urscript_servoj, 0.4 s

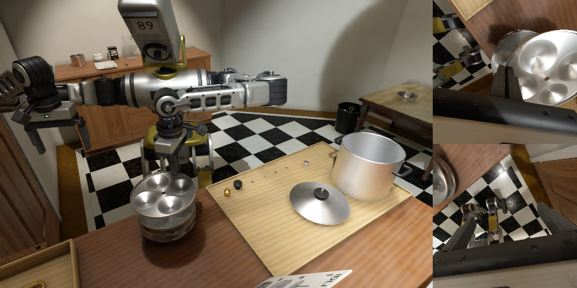R joints 111 67 -79 117 -68 112 -124, 340 -280 258, 0 0 -100, 0 -100 0, 110. L joints 105 19 -91 102 103 -90 152, 387 13 177, 3 -1 -100, 93 -37 4, 4. Torso joints 346. Base. Camera 968 60 638, -83 11 -55, 14 99 -2
servoj([1.9336, 1.1641, -1.3817, 2.0435, -1.1812, 1.9571, -2.1706]) # right
rq_move(0) # right
servoj([1.8380, 0.3241, -1.5842, 1.7809, 1.8002, -1.5761, 2.6463]) # left
rq_move(246) # left
set_torso([0.346])
set_base([0.000, 0.000, 0.0000])

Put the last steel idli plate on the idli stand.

servoj([1.9330, 1.1644, -1.3821, 2.0449, -1.1825, 1.9561, -2.1703]) # right
servoj([1.8319, 0.3282, -1.5935, 1.9034, 1.7834, -1.5351, 2.7689]) # left
rq_move(255) # left
set_base([0.000, 0.000, 0.0002])
